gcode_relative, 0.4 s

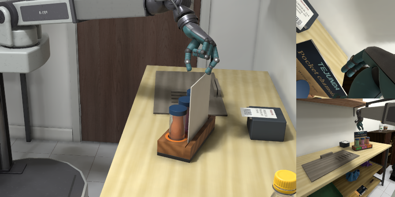R 753 -529 256, -20 -45 -87, 92 -39 -1, 45, tips 15 17 122, 24 77 123, 6 78 123, -9 32 78, -18 32 70. Base. Camera 605 -1795 668, 0 93 -38, 100 1 2

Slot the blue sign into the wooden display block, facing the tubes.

G91 G1 X-31.5 Y14.5 Z18.7 A0.0 B0.0 C0.0 S44.8
